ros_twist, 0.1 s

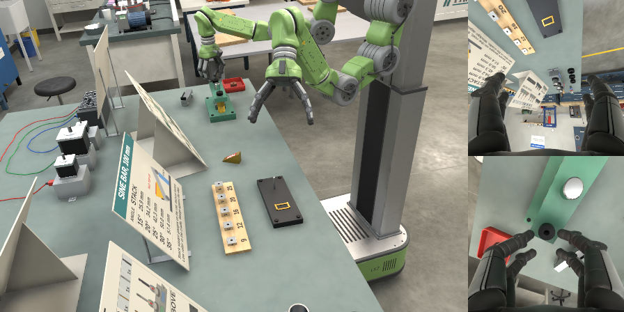R 553 -348 131, 0 0 -100, 92 39 -1, 36, tips 18 -26 147, 18 26 147, -18 25 146, -18 -25 146. L 535 435 285, 30 57 -77, -88 47 0, 126, tips 18 74 147, 18 -74 147, -18 -74 147, -18 74 147. Base. Camera 851 1256 737, -18 -82 -54, -96 27 -8

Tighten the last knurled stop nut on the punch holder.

right_twist: {linear: {x: 0.026, y: 0.030, z: 0.001}, angular: {x: 0.04, y: 0.00, z: 2.25}}
right_gripper: {position: 0.036}
right_thumb: {thumb_x: 0.000, thumb_y: 0.000, thumb_z: 0.000}
right_index: {index_x: 0.000, index_y: 0.000, index_z: 0.000}
right_middle: {middle_x: 0.000, middle_y: 0.011, middle_z: 0.002}
right_ring: {ring_x: 0.000, ring_y: 0.000, ring_z: 0.000}
left_twist: {linear: {x: 0.000, y: 0.000, z: 0.000}, angular: {x: 0.00, y: 0.00, z: 0.00}}
left_gripper: {position: 0.126}
left_thumb: {thumb_x: 0.000, thumb_y: 0.000, thumb_z: 0.000}
left_index: {index_x: 0.000, index_y: 0.000, index_z: 0.000}
left_middle: {middle_x: 0.000, middle_y: 0.000, middle_z: 0.000}
left_ring: {ring_x: 0.000, ring_y: 0.000, ring_z: 0.000}
cmd_vel: {linear: {x: 0.000, y: 0.000}, angular: {z: 0.00}}
